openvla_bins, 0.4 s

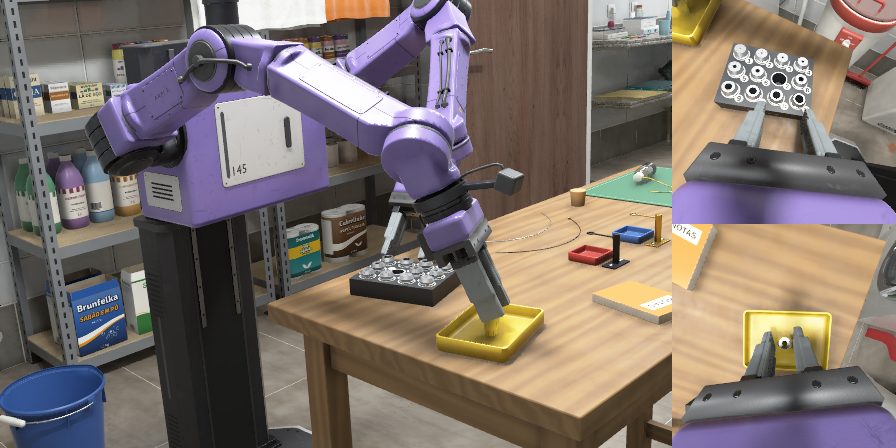R 188 96 963, 44 89 9, -36 27 -89, 28. L 107 45 1212, -33 85 -40, -85 -8 52, 51. Camera 405, -7 -96 -27

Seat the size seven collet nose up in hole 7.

128 119 125 128 128 128 32 128 128 128 128 128 128 138
